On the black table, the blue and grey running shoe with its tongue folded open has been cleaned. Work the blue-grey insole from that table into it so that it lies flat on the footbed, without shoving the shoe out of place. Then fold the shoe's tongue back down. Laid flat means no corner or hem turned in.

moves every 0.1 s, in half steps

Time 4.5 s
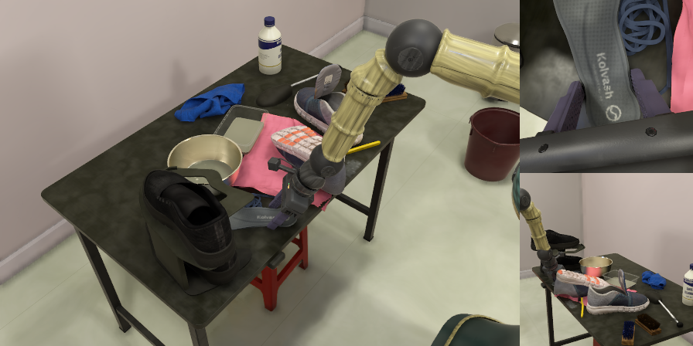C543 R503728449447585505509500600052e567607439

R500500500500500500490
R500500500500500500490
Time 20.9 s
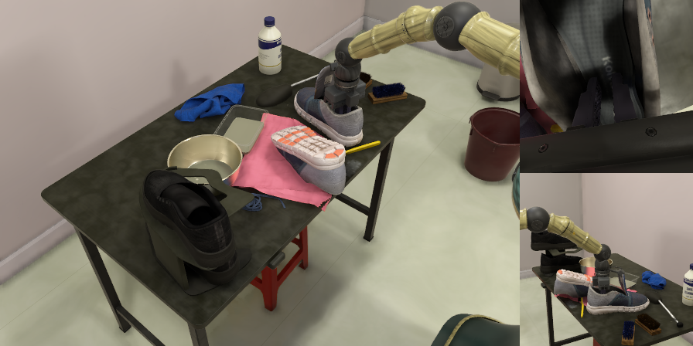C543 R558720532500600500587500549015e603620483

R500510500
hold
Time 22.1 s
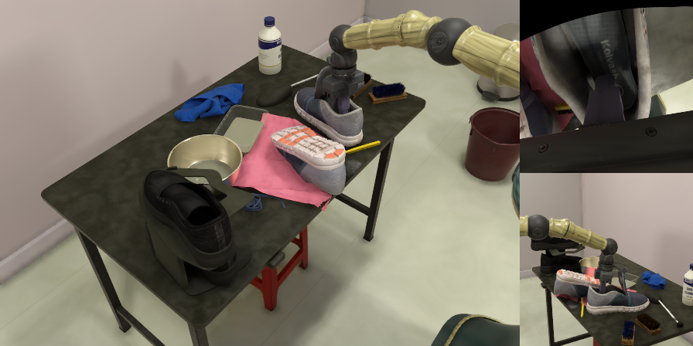C543 R559713530507599487587500549000e601628482

R511506495507498492500
R522512490515498484500
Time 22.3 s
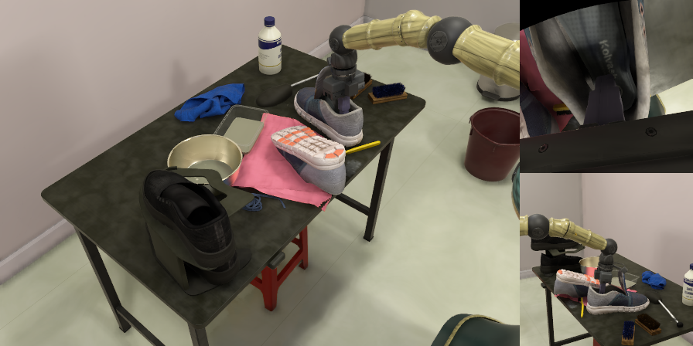C543 R560714530510599489587497549000e601626481

R524512489516498483500
R521514492516498486500
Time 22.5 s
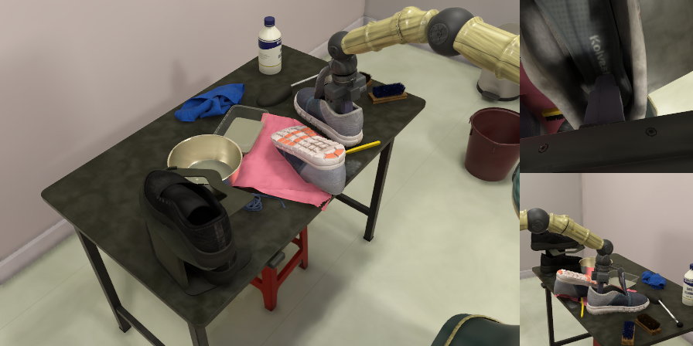C543 R562715529515599493586490550000e599621480

R513518494511498490500
R507518497
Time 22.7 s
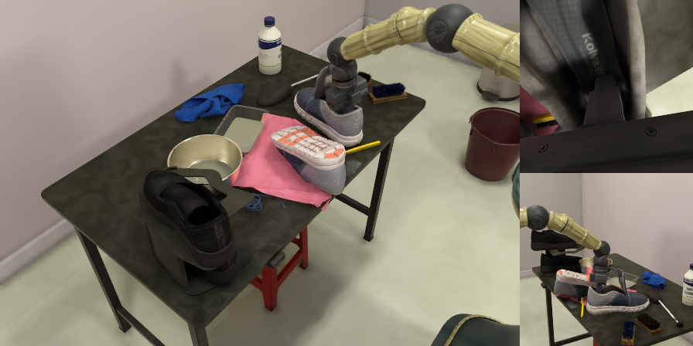C543 R564717528520598499585483550000e598619479

R505520497501498497500
R504520500501500497500
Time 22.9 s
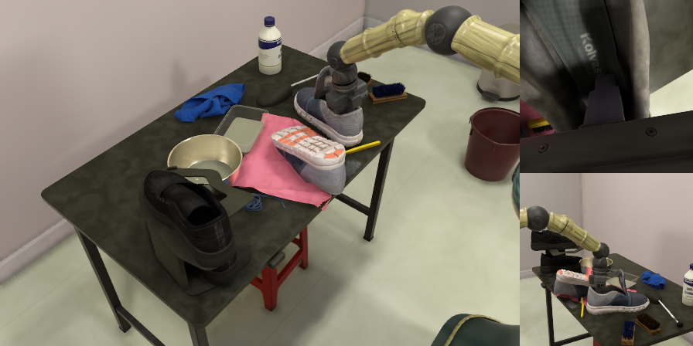C543 R564719528521598500585482550000e598620479

R502512499
R499506498500500500500
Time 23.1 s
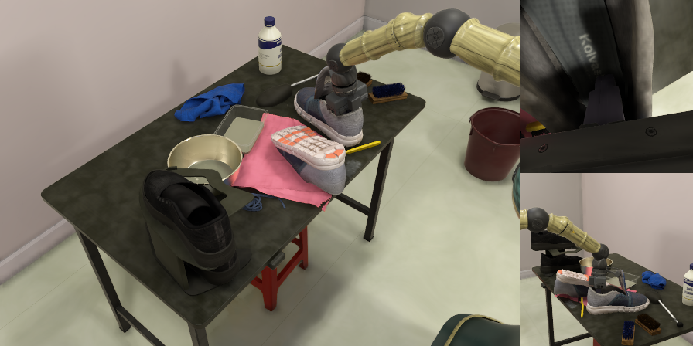C543 R564720528521598501585481550000e597621479

R491506495493500508500
R485504492488502517500
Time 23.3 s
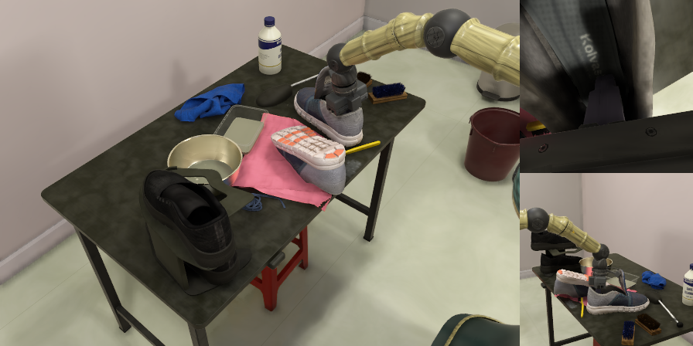C543 R564720528519598499585484550000e598622479

R488492494
R494480501502500504500
